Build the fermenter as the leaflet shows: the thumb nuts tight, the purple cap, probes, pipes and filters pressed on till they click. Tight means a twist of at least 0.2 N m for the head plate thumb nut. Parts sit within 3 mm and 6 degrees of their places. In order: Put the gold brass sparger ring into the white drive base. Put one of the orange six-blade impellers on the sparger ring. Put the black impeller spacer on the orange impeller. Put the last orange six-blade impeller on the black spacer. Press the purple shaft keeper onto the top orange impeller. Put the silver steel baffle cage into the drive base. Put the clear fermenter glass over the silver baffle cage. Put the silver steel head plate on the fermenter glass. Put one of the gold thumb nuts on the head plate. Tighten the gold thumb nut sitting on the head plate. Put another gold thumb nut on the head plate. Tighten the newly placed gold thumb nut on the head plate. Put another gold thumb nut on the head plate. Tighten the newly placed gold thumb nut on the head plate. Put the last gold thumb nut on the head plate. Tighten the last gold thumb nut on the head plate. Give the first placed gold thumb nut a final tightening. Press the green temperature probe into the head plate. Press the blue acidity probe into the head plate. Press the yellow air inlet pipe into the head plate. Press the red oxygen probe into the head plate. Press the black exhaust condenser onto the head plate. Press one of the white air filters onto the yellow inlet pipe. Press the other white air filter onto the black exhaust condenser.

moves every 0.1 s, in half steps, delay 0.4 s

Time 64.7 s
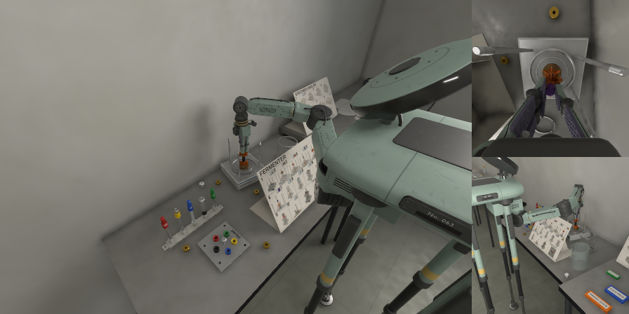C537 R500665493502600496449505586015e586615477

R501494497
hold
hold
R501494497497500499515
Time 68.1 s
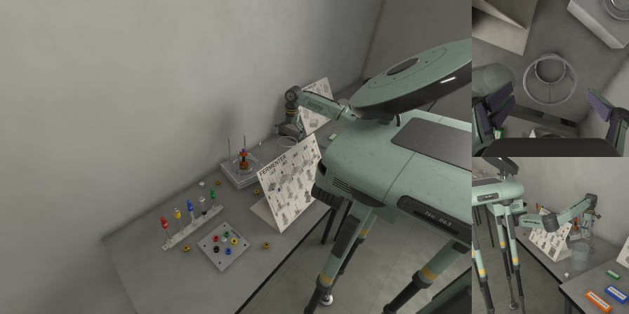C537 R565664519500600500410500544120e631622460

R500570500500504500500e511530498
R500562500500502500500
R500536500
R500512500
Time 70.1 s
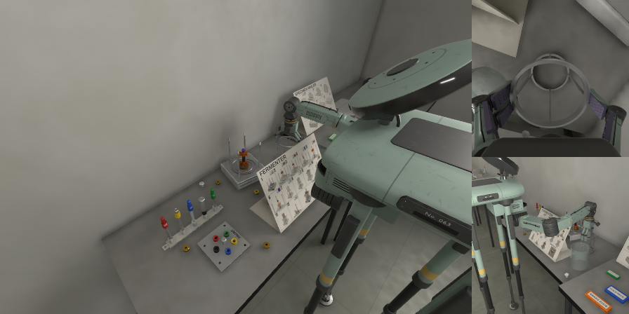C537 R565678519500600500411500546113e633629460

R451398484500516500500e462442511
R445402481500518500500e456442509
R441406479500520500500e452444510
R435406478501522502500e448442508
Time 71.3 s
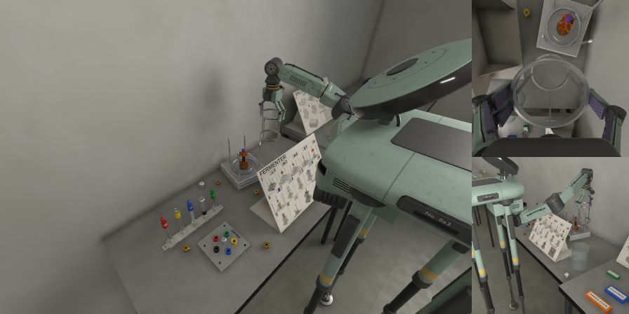C537 R535625509500600500432500574113e608599464

R407506453500512500500e434508516
R421514459500512500500e446516516
R444514469501508502500
R474508481501504502500
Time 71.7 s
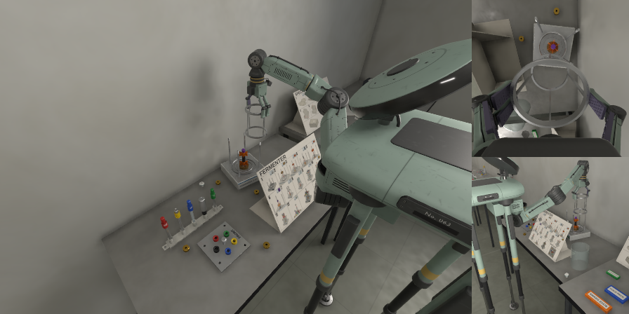C537 R516616501500600500443500582113e592591464

R493502493
hold
hold
R501524502
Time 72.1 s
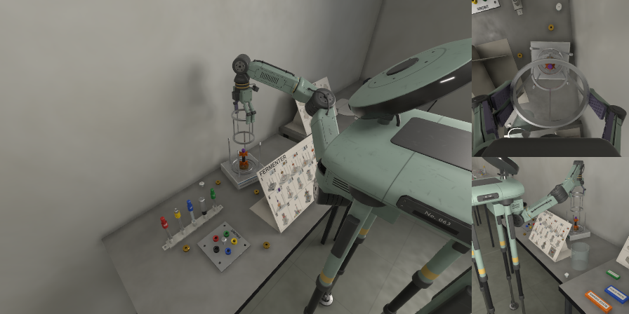C537 R501619493500600500449500586113e580592467

R501554502
R501578502e520530516
R500586500e521532515
R502588499e520536516
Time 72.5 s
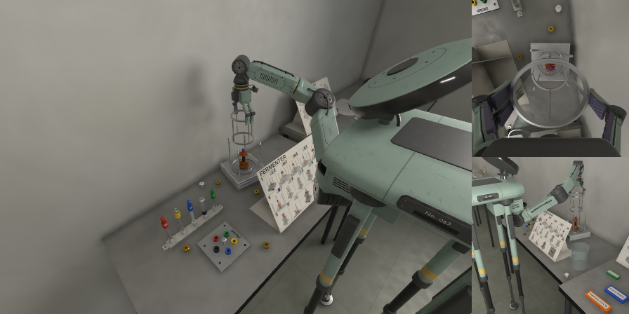C537 R500619492500600500449500586113e580593467

R503590501e519542519
R501590502e515538516
R500590500e513538516
R500580500e509536513
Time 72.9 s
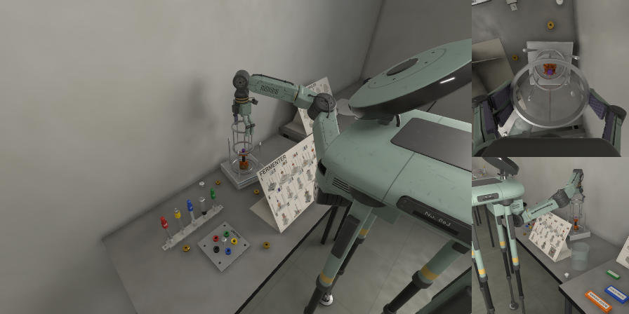C537 R500637493500600501449499586113e584599470

R500564500e507530510
R502546499e504522507
R501528497e505514504
R499512498e499506503
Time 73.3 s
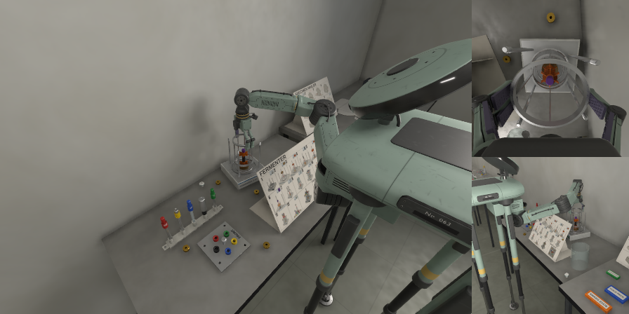C537 R500657493500600500449500586113e588607474

R500502500e498502501
hold
hold
R500500500500500500510
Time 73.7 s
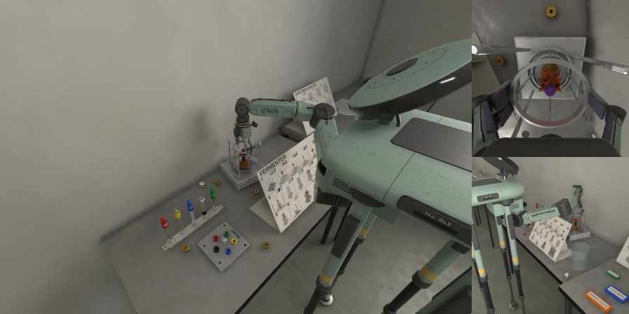C537 R501666493500600500449500586113e589613475

hold
hold
hold
R500496500
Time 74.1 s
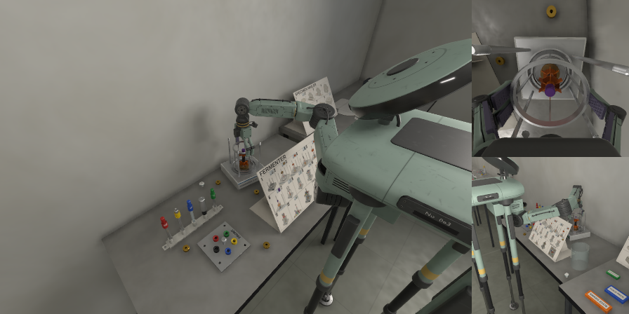C537 R501666493500600500449500586113e589613475

R500474500
R503448501
R519426504e507464486
R539422508500500500460e523458480
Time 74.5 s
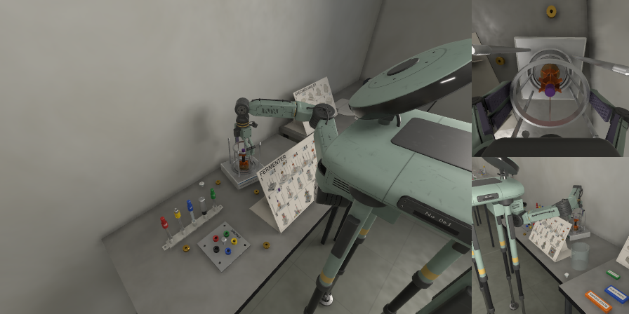C537 R501666493500600500449500586120e589613476

R563428516500500500460
R581442521500500500460
R593466523499500498460e571492478
R599484524499500498460e575498475
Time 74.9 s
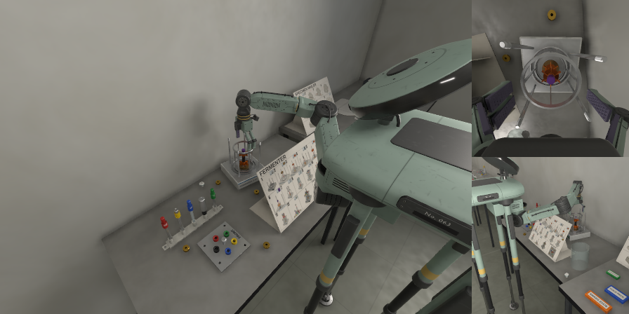C537 R503654493500600500449500586120e590609474

R603496526500500500460e578508473
R603504526500500500460e575516473
R603510526499502498460e572520472
R603514526499502498460e569520470
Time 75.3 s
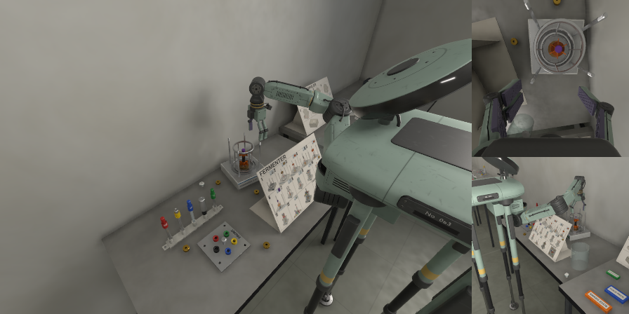C537 R521644498500600500449500586093e602604469

R600518526499500498465e565520467
R600520526e560524468
R603522526e558526467
R600524526e554524465
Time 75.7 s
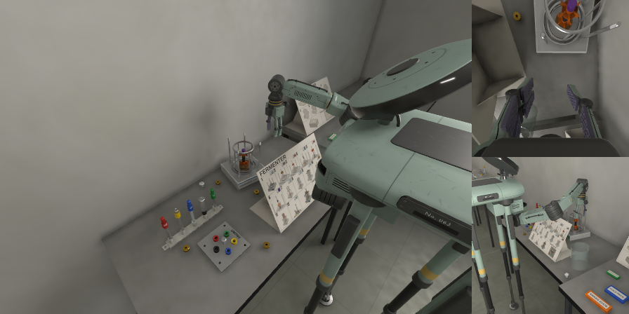C537 R543644503499600500450500586056e618607463

R597522525e547502458
R600522526e545492452
R600520526e539500458
R600522526e534514468
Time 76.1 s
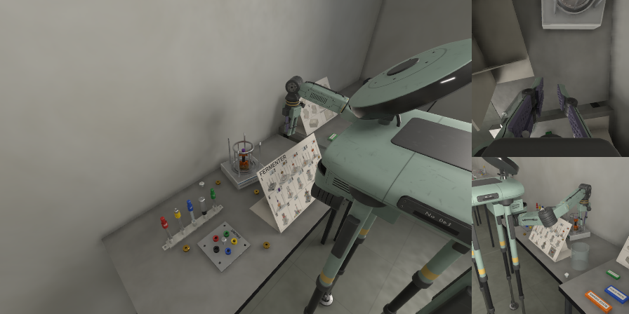C537 R565649509500600500450500586026e632613456

R601522527e533520469
R599522524e528516473
R580516520
R559512514
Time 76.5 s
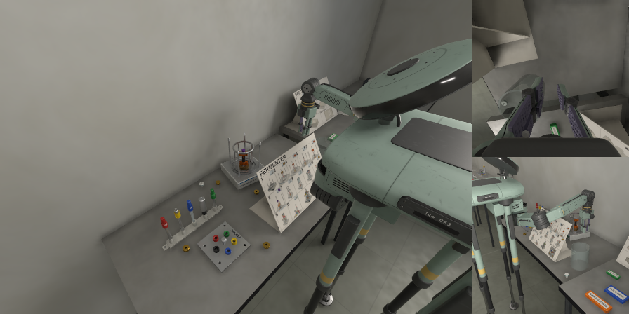C537 R586654514500600500450500586026e641613448

R533506510
R511502502
hold
hold
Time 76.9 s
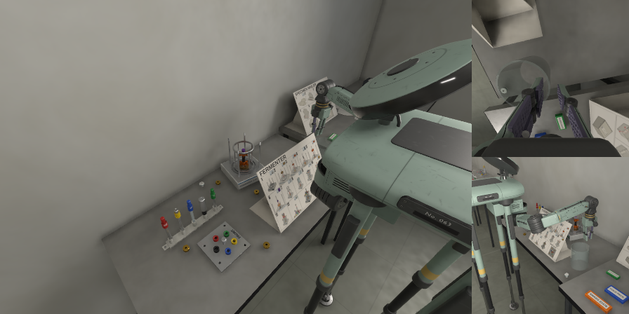C537 R605658519500600499450500586026e647617442

R501524502
R501550502
R502558499e509524496
R500548500
